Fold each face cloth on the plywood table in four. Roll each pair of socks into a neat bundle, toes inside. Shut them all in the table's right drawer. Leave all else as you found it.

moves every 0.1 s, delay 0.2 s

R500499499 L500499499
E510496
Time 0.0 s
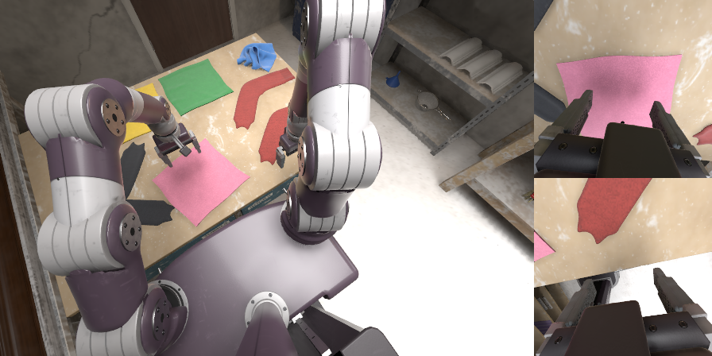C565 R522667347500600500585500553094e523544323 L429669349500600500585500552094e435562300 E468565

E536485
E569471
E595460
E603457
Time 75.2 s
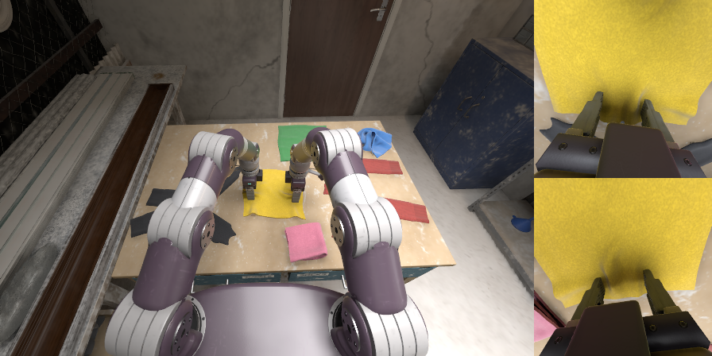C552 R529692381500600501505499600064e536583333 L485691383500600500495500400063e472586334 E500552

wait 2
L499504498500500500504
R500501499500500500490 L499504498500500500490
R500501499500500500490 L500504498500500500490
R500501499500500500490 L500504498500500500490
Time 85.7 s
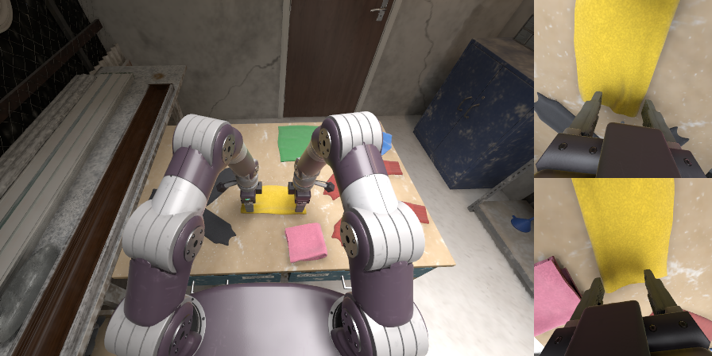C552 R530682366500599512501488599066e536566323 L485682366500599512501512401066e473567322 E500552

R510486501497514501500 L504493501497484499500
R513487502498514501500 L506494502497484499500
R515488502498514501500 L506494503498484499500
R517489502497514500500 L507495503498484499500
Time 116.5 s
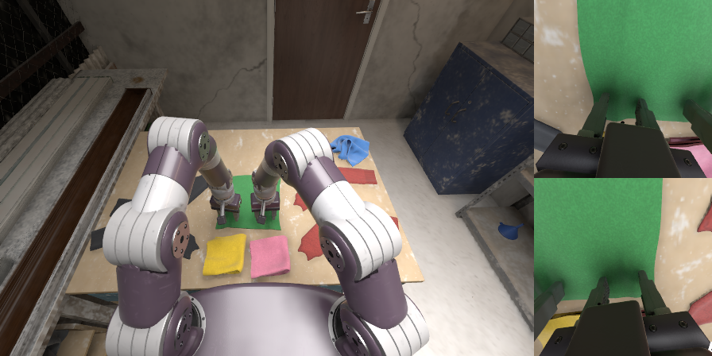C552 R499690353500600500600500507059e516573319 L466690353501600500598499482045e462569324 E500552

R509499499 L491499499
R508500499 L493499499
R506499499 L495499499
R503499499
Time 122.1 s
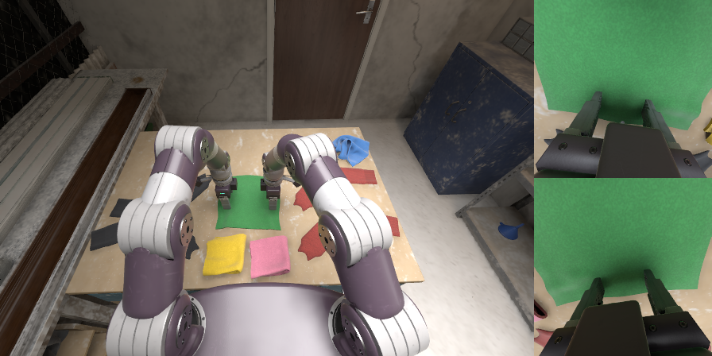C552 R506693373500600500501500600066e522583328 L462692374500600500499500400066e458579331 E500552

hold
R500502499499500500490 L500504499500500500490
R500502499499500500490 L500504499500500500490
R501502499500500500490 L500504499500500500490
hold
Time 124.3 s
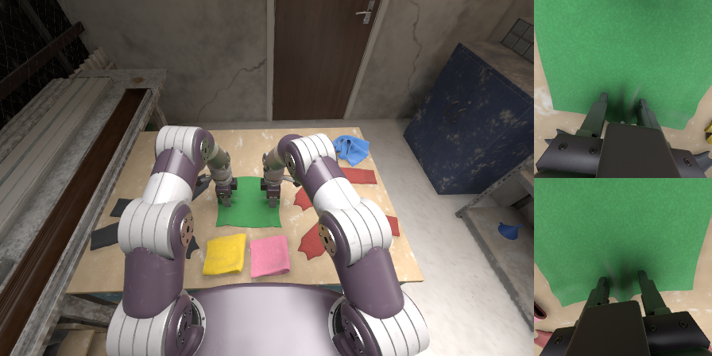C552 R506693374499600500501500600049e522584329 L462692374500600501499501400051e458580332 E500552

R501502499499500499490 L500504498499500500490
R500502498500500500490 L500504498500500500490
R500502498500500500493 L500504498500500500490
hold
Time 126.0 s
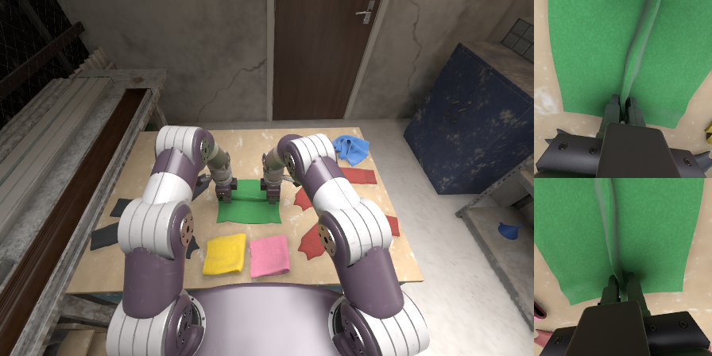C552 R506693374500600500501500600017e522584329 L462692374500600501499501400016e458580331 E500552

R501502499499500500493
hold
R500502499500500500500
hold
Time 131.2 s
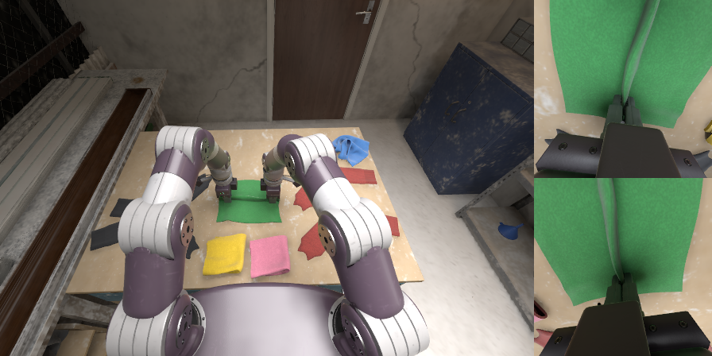C552 R506693374500600500501500600006e522584329 L462692374500600500499500400009e458580332 E500552

R500483500 L500484499
R500477499500500500490 L500477499
R500474498 L500474499
R500474499500500500500 L500474498501500500500
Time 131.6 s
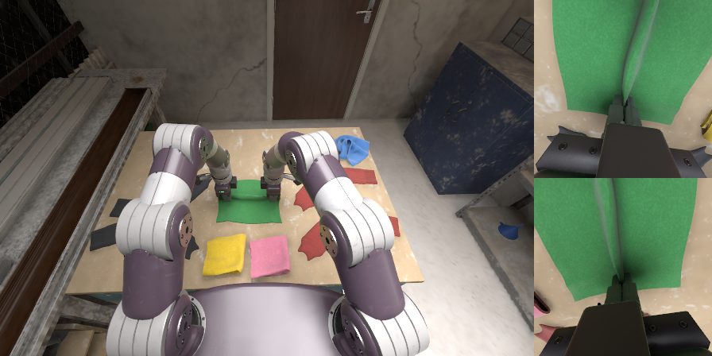C552 R506689373500600500501500600006e523581327 L462689373500600500499500400007e458577329 E500552

R501474500501500500500 L501474500
R501474502502500500500 L501474502502500500500
R500474504503500500500 L500474504502500500500
R500476505503500500500 L500476505503500500500
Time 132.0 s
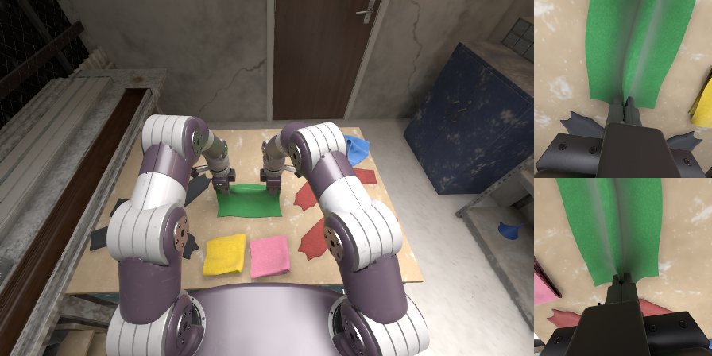C552 R506678373500600501501499600005e524573324 L462678374500600501499501400007e458569326 E500552

R501480509503499500500 L500480509503499500500
R501484513504499500500 L500484512504499500500
R501489515504500500500 L500489514504500500500
R501494513504501500500 L500493513503500500500
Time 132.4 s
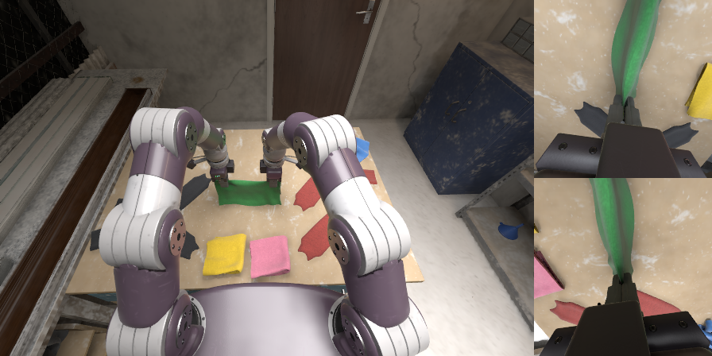C552 R506668376500600505500495600005e525567321 L462667377500600506500506400007e457563322 E500552

R500497507 L500497507502500500500
hold
L500499499
R501499499
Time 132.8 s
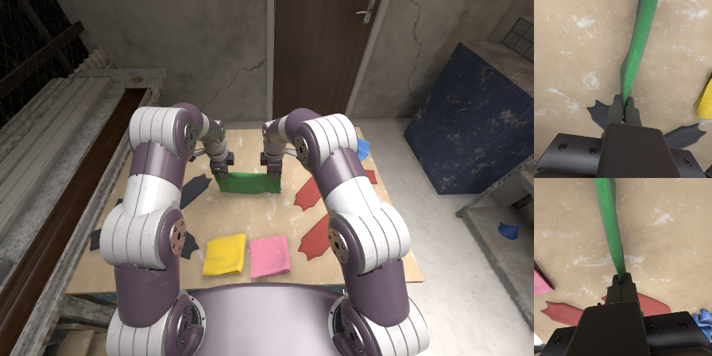C552 R507664381500599510501490599005e525567321 L462664382500600510500510400007e457563322 E500552

hold
hold
hold
hold
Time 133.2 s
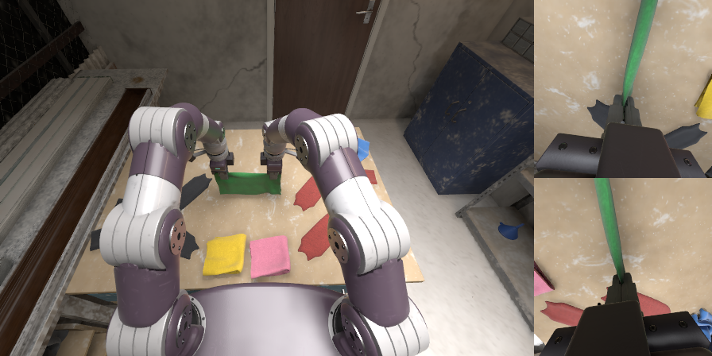C552 R507664382500599510501490599005e525567321 L462664382500599510500510401007e457563322 E500552

hold
hold
hold
hold
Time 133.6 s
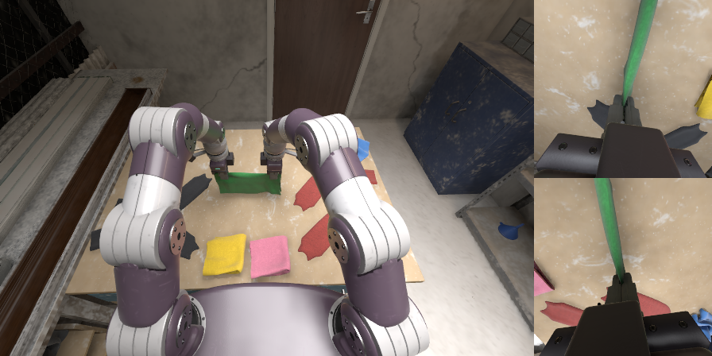C552 R507664382500599510501490599005e525567321 L462664382500599510500510401007e457563322 E500552

hold
hold
hold
hold
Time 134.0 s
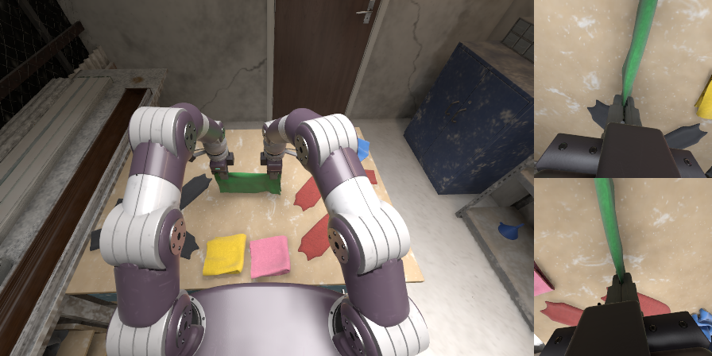C552 R507664382500599510501490599005e525567321 L462664382500599510500510401007e457563322 E500552

hold
hold
hold
R500502496 L500502497
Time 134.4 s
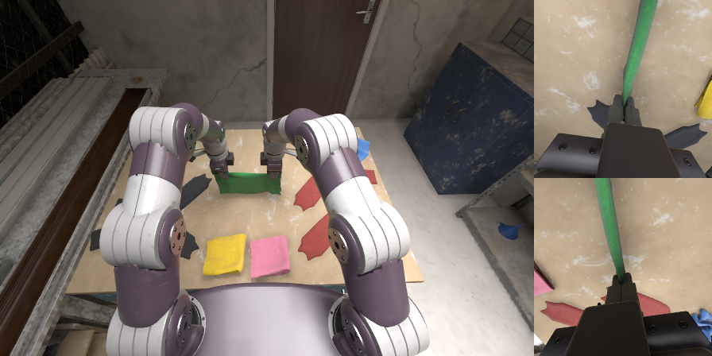C552 R507664382500599510501490599005e525567321 L462664382500599510500510401007e457563322 E500552

R500506493 L500505494
R500509491 L500509490
R501511489 L501512487
R501513487 L501513487
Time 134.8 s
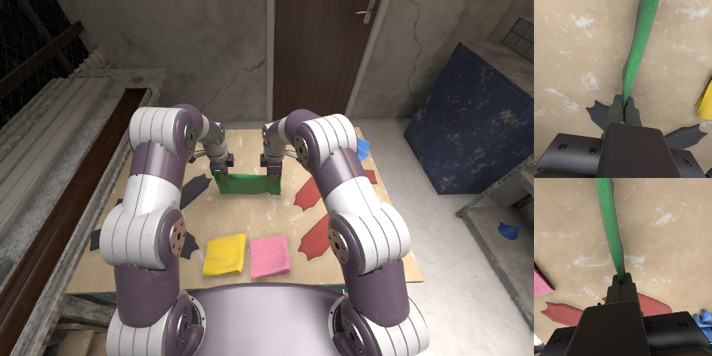C552 R507666380500599510501490599005e525567321 L462666381500599510500510401007e457563322 E500552

R501513487 L500512487
R501513486 L500512486
R500512486 L500512486
R500512486 L501512486
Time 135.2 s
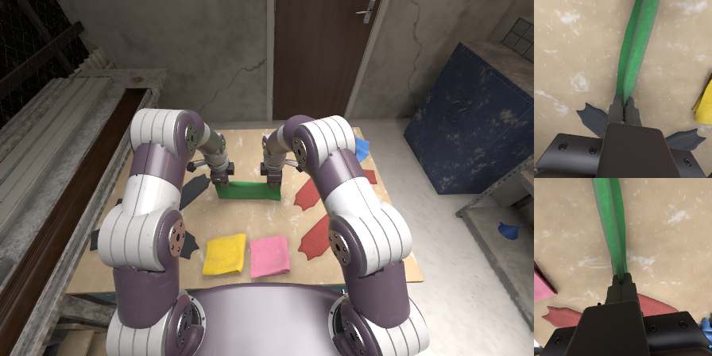C552 R507672376500599510501490599005e524568320 L462671376500599510500510401007e457564322 E500552

R500511486e499502499 L501512486e501501504
R501511486500500500500 L500512486
R501512486 L500512486499500500500
R501512485499500500500 L500512485
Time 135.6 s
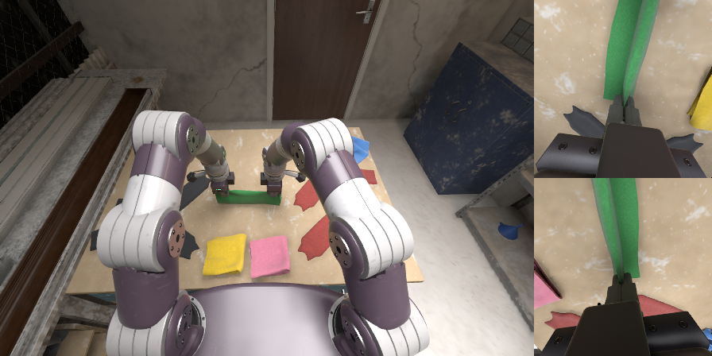C552 R507678370500599510501490599005e523569320 L462678370501599510500510401007e458565322 E500552

R500511486 L500510485
R500511485499500500500 L501510484499500500500
R501510484 L501510484
R501509484499499500500 L500510484499500501500
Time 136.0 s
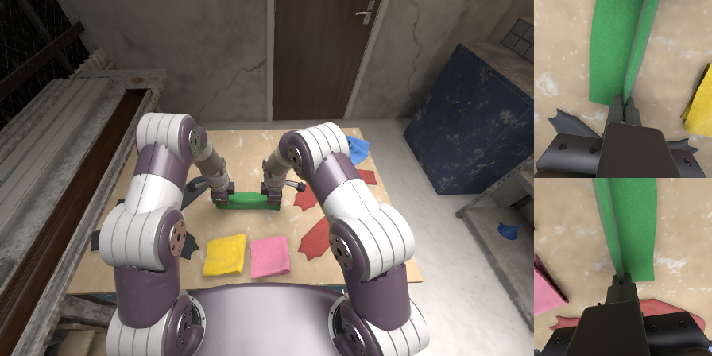C552 R507684364500600509501491600005e522571319 L462684364501600509500509400007e458567323 E500552

R500509484 L500509484
R500507487499500500500 L501507487499500500500
R501505490 L501505490
L500502494
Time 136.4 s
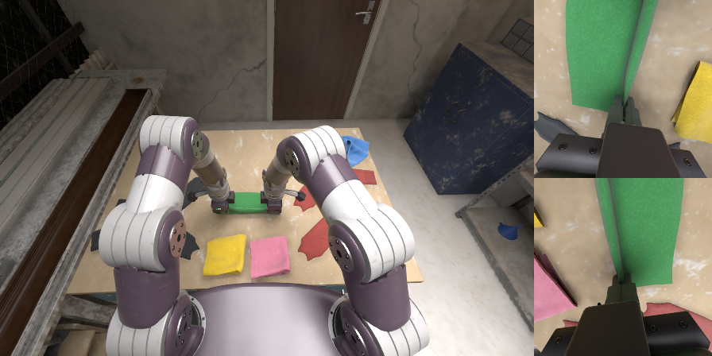C552 R506689358500600508500492600005e521572319 L462688358500600508500508400007e459568323 E500552

hold
hold
R500499499500500500540 L500499499500500500540
R500499498500500500540 L501499499500500500540
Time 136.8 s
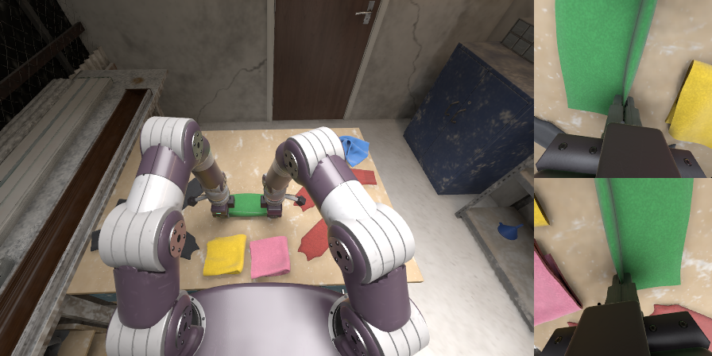C552 R506690355500600507500493600005e521572319 L462690355500600507500507400007e459569324 E500552

R501499499500500500540 L501499499500500500540
R501499499500500500518 L500499500500500500522
hold
hold
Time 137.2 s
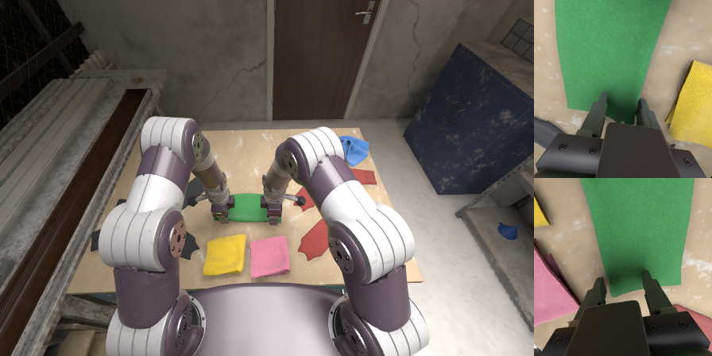C552 R507690355500600507500493600062e521572319 L462690355500600507500507400048e459569324 E500552

hold
hold
R500494498 L501494498
R500488497499500500503 L501488497500500500503
R500482497 L500482497499500500500
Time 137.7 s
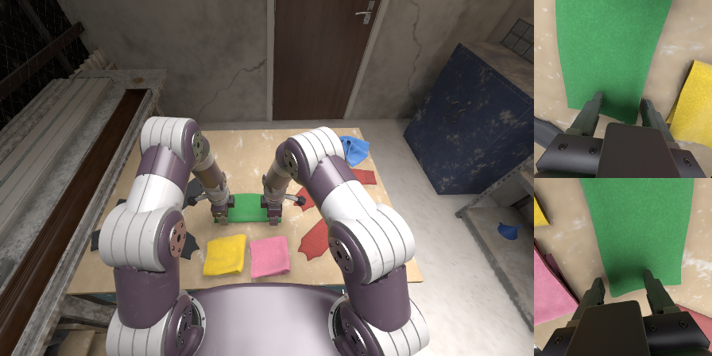C552 R507690355500600507500493600063e521572318 L462690355500600507500507400064e459569324 E500552

R500480497499501500495 L500480496498499500495
R500484498499505500500 L499481498499496500500
R499490499499510500500 L498484500499491500500
R497493502498514500500 L495486502498488500500
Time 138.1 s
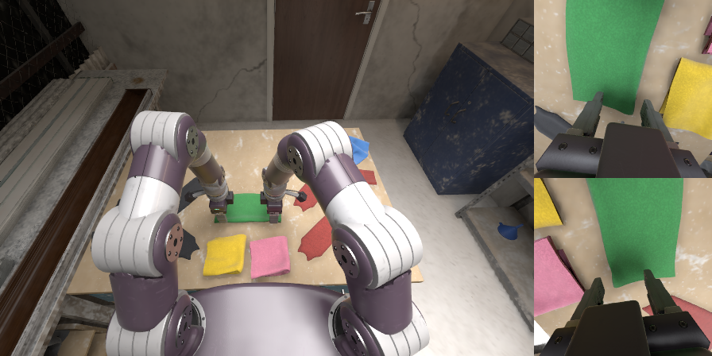C552 R506682354500600506502494600062e522567316 L461682354500600505501505400062e458563320 E500552

R495494503498516500500 L492487503498486500500
R493495503499516501500 L489488504499486499500
R491496503499516501500 L487488505499486499500
R490496503499517500500 L486489505499486500500
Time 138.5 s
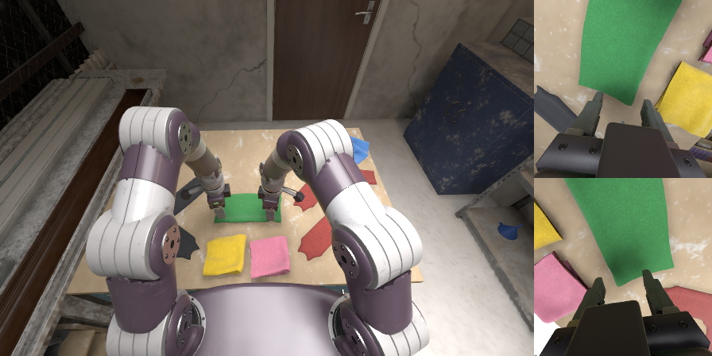C552 R505680355501600503523497597062e521566315 L459676356500600503520503402062e457560318 E500552

R490497504499517500500 L485490506499485500500
R490497504499516501500 L484491506498485500500
R490498504499516501500 L485492505498486500500
R491498504499516500500 L486492505499486500500
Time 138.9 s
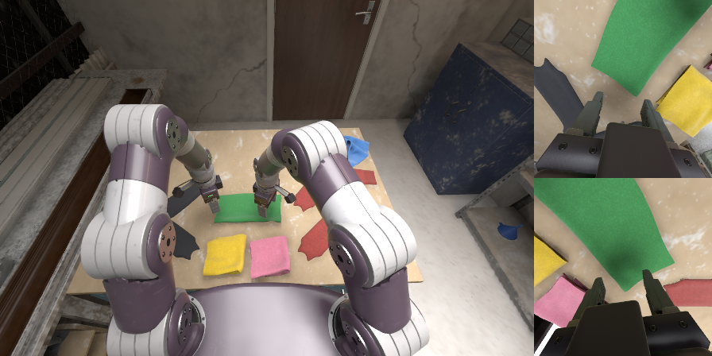C552 R500678357501600501547499588062e520567316 L452672358500600502541501409062e453558317 E500552

R491499504499516500500 L488492503500486500500
R492500503500515500500 L489493503501485500500
R493499502500515501500 L489493503501484500500
R493499502500515501500 L490493503501484499500
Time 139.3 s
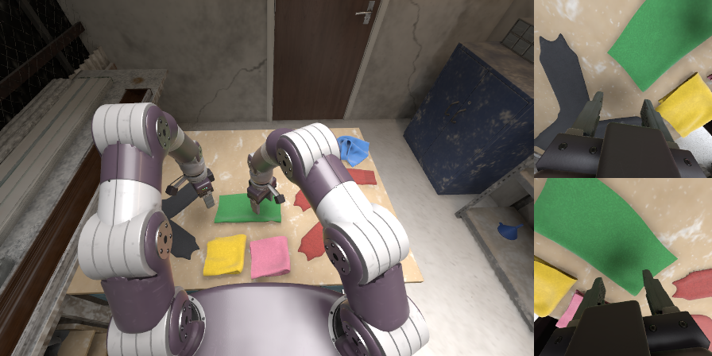C552 R496678359501600499567500574062e518569317 L446669361501600501560500420062e449557317 E500552

R493500503501514500500 L490493503501484499500
R493500503501514500500 L490493503501484500500
R493500502500515500500 L490494502501483500500
R494501502500515500500 L490494502502483499500
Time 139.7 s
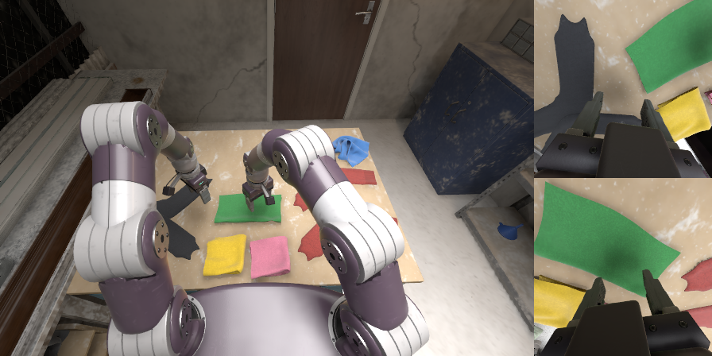C552 R493678361500600500582500557062e516570317 L441666362501600502577500437062e446556316 E500552

R494501502500514500500 L490494502502484499500
R493501502500514500500 L491494502501484500500
R493502502500515500500 L491495502501484500500
R493502502501515501500 L491495502501484500500
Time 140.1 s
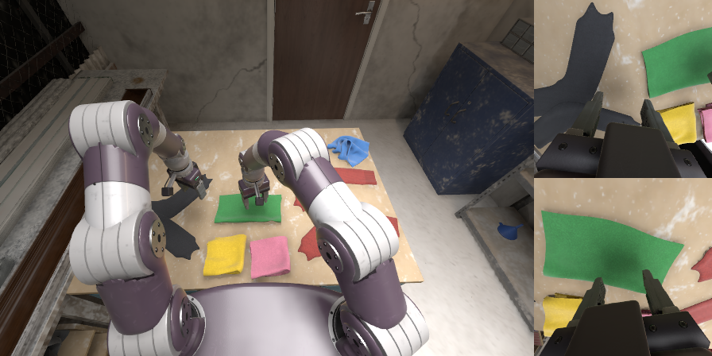C552 R490679362500600499593500538062e514573318 L437664364502600505591500458062e444555315 E500552

R494503501501515501500 L491495502502484500500
R494503502500515500500 L491496501502484499500
R494502502500514500500 L491497500501485499500
R495502501500511500500 L493497501501487500500
